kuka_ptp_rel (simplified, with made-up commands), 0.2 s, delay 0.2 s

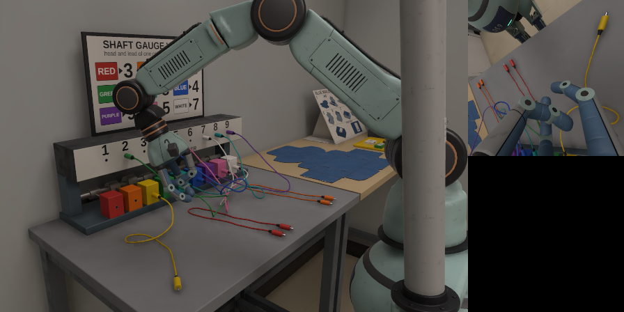R joints -28 35 81 -6 85 -3, 400 200 987, -40 -27 -88, 73 48 -48, 27, tips 0 29 102, 15 9 147, -15 9 146. Torso joints 272. Base. Camera -174 737 1295, 62 -74 -27, -77 -64 1

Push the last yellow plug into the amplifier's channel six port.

PTP_REL {A1 0.34, A2 -0.20, A3 3.30, A4 7.14, A5 -4.78, A6 11.35}
GRIP(26.5)
